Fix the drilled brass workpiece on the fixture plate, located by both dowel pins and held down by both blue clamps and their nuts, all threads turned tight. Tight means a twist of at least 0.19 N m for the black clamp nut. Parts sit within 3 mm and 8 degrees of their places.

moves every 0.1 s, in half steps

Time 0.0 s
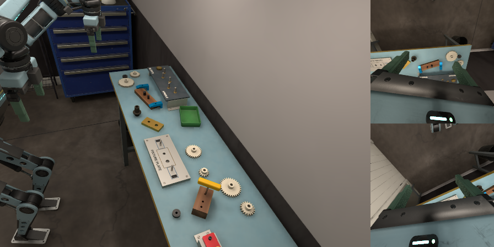C542 R402617383500600500490500600110e366582318 L417615491500600500490500599110e364591538

hold
B501499500
B502497500
B504493501
B507489502
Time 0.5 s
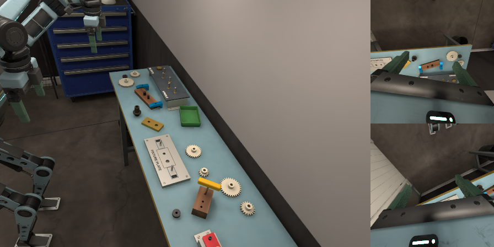C542 R403617382500600500490500600110e367582317 L418615490501600499489501599110e365591537

B510486502
B512484502
B514481503
B516477504
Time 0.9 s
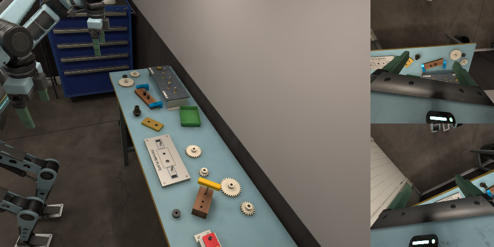C542 R409617376500600500489500599110e374582311 L423615484501600499489501599110e370591531

B517474504
B519472504
B521470504
B522468505
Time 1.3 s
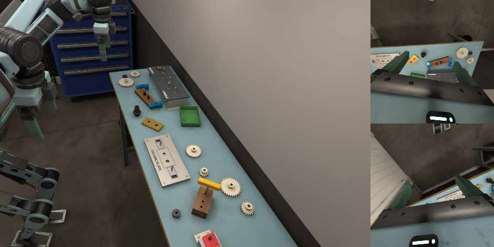C542 R419617366500600500488500599110e385582300 L432615474501600499487501599110e378591520

B523467505
B525465505
B526464505
B526463506
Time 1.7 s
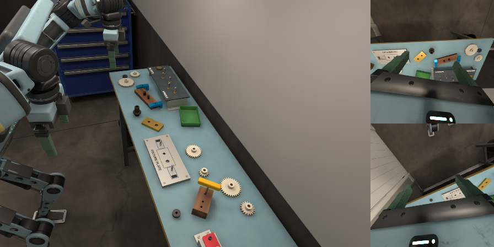C542 R433617353500600500486500599110e399582288 L444615462501600500486501599110e389591507

B526462506
B526462506
B526462505
B526462505
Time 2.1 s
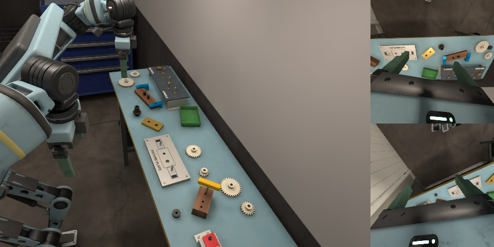C542 R447617340500600500485500599110e415582274 L457615449501600500484501599110e401591493

B526463506
B526464506
B525465505
B523466505
